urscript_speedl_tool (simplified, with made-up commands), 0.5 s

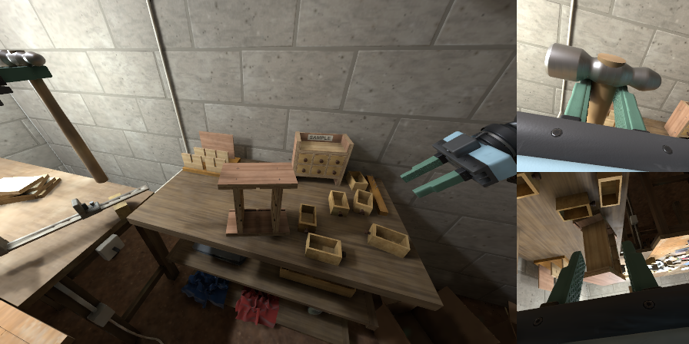R 349 239 302, -63 77 11, -18 -1 -98, 44. L -448 30 398, 23 -2 97, 97 0 -23, 25. Base. Head -4 35. Camera 1333, 0 57 82, 100 0 0

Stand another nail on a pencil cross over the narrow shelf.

right: speedl(in_tool([0.000, 0.000, 0.000, 0.00, 0.00, 0.00]), a=5)
right: rq_move(153)
left: speedl(in_tool([0.000, 0.000, 0.000, 0.00, 0.00, 0.00]), a=5)
left: rq_move(255)
set_base([-0.036, -0.174, 0.300])
set_head([0.00, 0.00])
